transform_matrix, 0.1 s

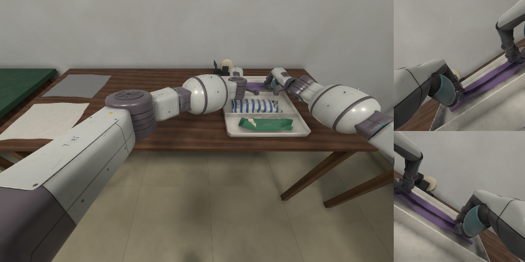R 1028 -411 838, 59 8 -81, 80 8 59, 0, tips 21 45 153, 30 60 154, 6 59 154. L 1026 -213 840, 58 -6 -81, -81 8 -59, 0, tips 21 -47 153, 30 -62 155, 6 -58 153. Base. Head 0 49. Camera 233 0 1321, 66 0 -75, 0 -100 0
right matrix: -0.111 0.803 0.585 1.028 0.994 0.082 0.076 -0.411 0.012 0.590 -0.807 0.838; gripper: 0.000; thumb: 0.021 0.045 0.153; index: 0.030 0.060 0.154; middle: 0.006 0.059 0.154
left matrix: -0.102 -0.805 0.584 1.026 -0.995 0.084 -0.059 -0.213 -0.001 -0.587 -0.810 0.840; gripper: 0.000; thumb: 0.021 -0.047 0.153; index: 0.030 -0.062 0.155; middle: 0.006 -0.058 0.153
base: 0.000 0.000 0.000
head: 0.003 0.849

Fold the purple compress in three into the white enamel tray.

right matrix: -0.111 0.803 0.585 1.030 0.994 0.083 0.075 -0.412 0.012 0.590 -0.807 0.841; thumb: 0.022 0.050 0.153; index: 0.030 0.066 0.155; middle: 0.006 0.066 0.154
left matrix: -0.102 -0.805 0.584 1.027 -0.995 0.084 -0.058 -0.213 -0.002 -0.587 -0.810 0.843; thumb: 0.022 -0.049 0.153; index: 0.030 -0.069 0.156; middle: 0.006 -0.066 0.154
head: 0.004 0.848
